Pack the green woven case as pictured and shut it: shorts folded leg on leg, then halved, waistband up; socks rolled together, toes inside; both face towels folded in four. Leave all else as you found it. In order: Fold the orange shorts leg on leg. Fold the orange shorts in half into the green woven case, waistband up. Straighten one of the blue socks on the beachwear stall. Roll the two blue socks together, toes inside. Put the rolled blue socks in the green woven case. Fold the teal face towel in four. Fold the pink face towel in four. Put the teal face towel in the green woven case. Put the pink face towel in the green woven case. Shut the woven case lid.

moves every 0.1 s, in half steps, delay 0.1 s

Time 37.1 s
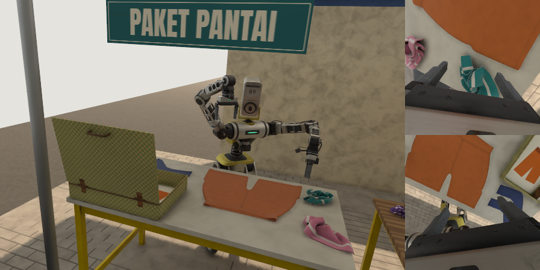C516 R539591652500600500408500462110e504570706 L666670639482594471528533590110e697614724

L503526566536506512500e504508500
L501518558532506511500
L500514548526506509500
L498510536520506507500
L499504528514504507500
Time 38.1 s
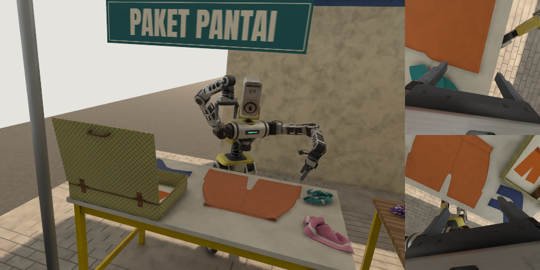C516 R539591652500600500408500462110e504570706 L666678660468594511533500595110e699619724

R494500498498500498500
R486500495496502496500
R474502491494504492500 L500500500
R466504488492504490500
R459506484491504488500e465522512
R451508482489504483500e459526516
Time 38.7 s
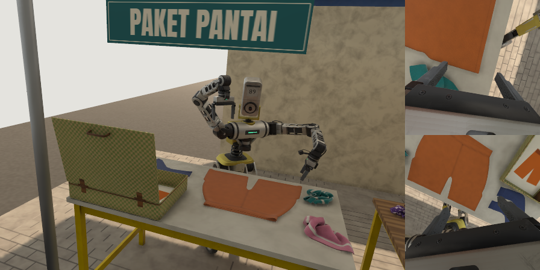C516 R534591651505600496407504464110e499573707 L666678660468594511533500595110e699619724

R445512479487504481500e451536516
R439518475485504479500e445544514
R437524471483504477500e443552511
R439532467483504477500e444562509
R444540463481504475500e446570504
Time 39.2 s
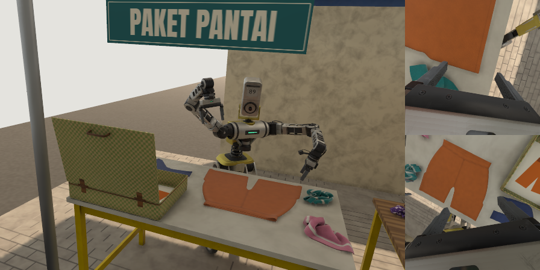C516 R519595644523596483407516466110e486583710 L666678660468594511533500595110e699619724

R450546458481500475500e448580500
R460552454479498475500e452588490
R476556447479496475500e463590482
R495560440479492475500e473594473
R513558435477490475500e484596463
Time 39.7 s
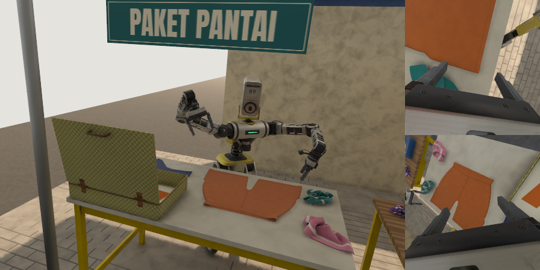C516 R507608633545583466413531461110e473605709 L666678660468594511533500595110e699619724

R533558431477490477500e494594456
R549562426483492479500e509590444
R558574417493498484500e521586433
R562594411505506488500e535578428
R572608411514512493500e547568426
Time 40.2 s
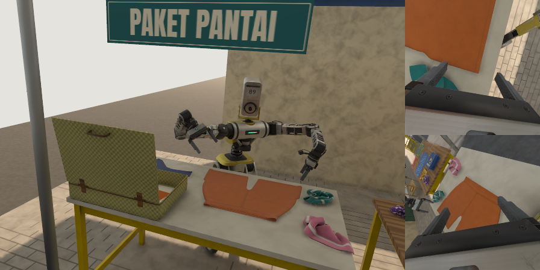C516 R516626613563566458424541449110e473630695 L666678660468594511533500595110e699619724

R586616418520514499500e557560427
R597620426524514505500e567550427
R605618435522514511500e573538431
R611612445519514517500e581530434
R612600457515514521500e583524442
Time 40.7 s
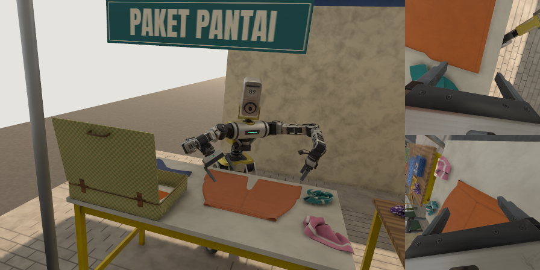C516 R540656592558573464419548466110e490645675 L666678660468594511533500595110e699619724

R612584465509512524500e584512448
R607568473503510526500e584504454
R603552479497508526500e582500462
R597538482493506524500e578492467
R589524484489506522500
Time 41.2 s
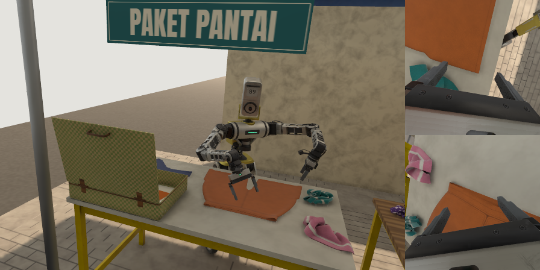C516 R571677583537586464408530476110e513648661 L666678660468594511533500595110e699619724

R581512488487504521500
R573504489485502519500e563486485
R564498491483502517500e552484490
R554494494483500513500e546486490
R546492496485500511500e538490496
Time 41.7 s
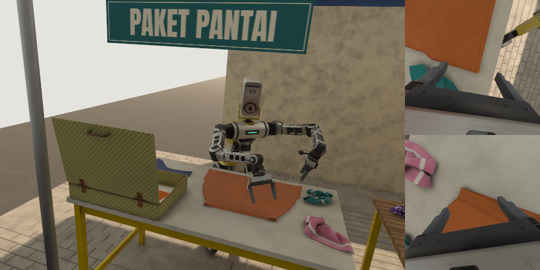C516 R592680579520586453403509477110e531645656 L666678660468594511533500595110e699619724

R536490496488500507500e528490497
R528492497492500506500
R516496499494500504500
hold
R500500500
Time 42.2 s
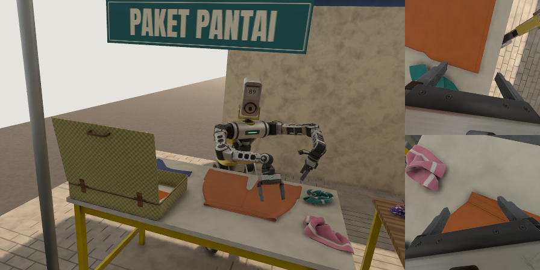C516 R601678578514582444403500476110e539643655 L666678660468594511533500595110e699619724

hold
hold
R500510498500500500493 L500510500500500500493
R500522496500500500479 L500522500500500500479
R500536494 L498538498
R500542492500500500486 L498546498500500502486e498520492
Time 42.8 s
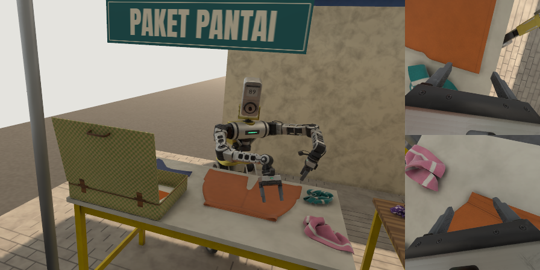C516 R601680578514582444403500476089e539644655 L666680660468594511533500595089e699620724

R500548492 L498550498e496518490
R500546492500500500490 L498550498500500500490
R500542492 L498544498
R500534494500500500495 L500536498500500500495
R500526496 L500526500
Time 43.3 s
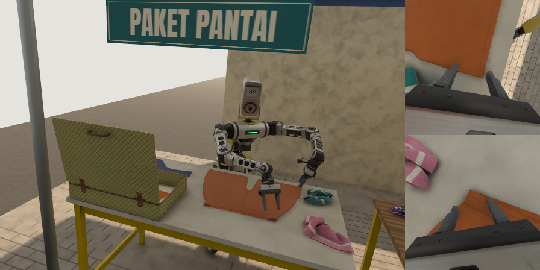C516 R601692576514582444403500476065e542649656 L666693660467594511533500594065e698625722

R500518498 L500520500
R500508498 L500510500
hold
L500500500
hold
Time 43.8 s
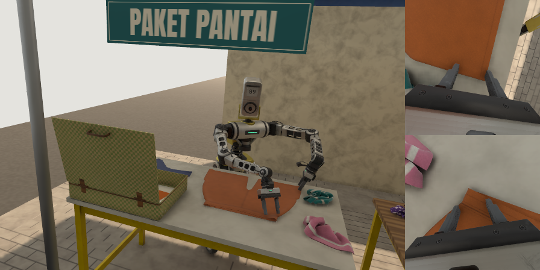C516 R601696575514582444403500476060e543650657 L666697660467594511533500594060e698628722

hold
R500502498 L498502500
L498504500
R500502498
R500502498 L500504500
hold
R500502500 L498504502
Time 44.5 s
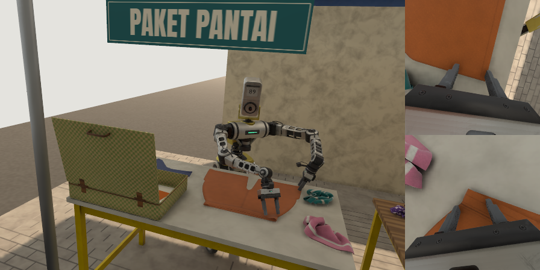C516 R601697575514582444403500476060e544650657 L666698660467594511533500594060e698628722

R500502498 L498504502
R500504498 L498506502
L498506500
L498506500
R500502498 L498506500
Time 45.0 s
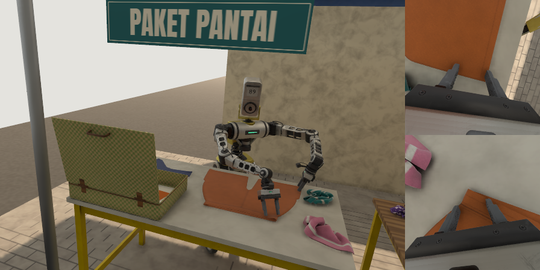C516 R601697574514582444403500476060e544651657 L665699660467594511533500594060e698629722

R502504498
hold
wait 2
R500502498
hold
R500502498
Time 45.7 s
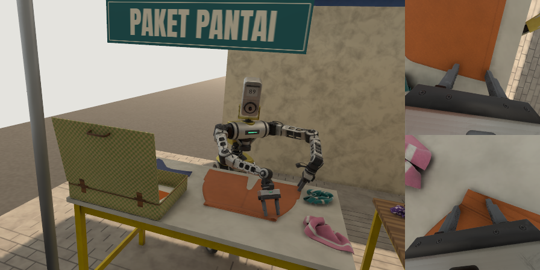C516 R602698574514582444403500476060e545651657 L665699660467594511533500594060e698629721

R500504498
hold
R500502498 L498508500
R500504498
R502504496 L498506500
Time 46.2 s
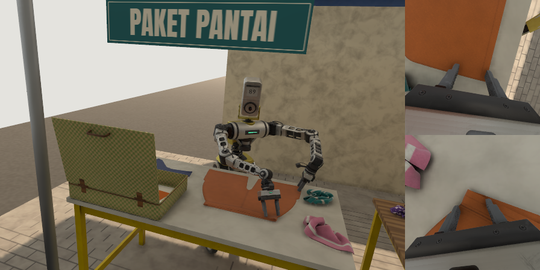C516 R602698574514582444403500476060e545651657 L665699660468594511533500594060e698629721

hold
R500504498
hold
R500506498
R500506498502498500490 L500506500500500500490
R500506498502498500490 L500506500500500500490
R500506498500500498490 L498508500500500500490
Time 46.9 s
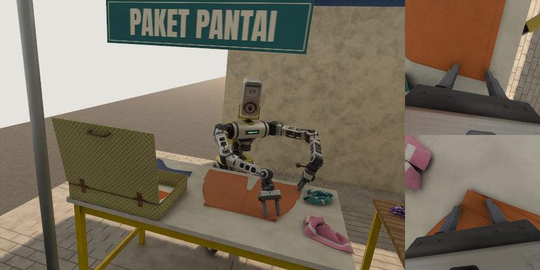C516 R602699573514582444403500476060e546651657 L665699660468594511533500594060e698629721

L498508500500500500503
hold
hold
R500508498502500500503 L500506502
hold
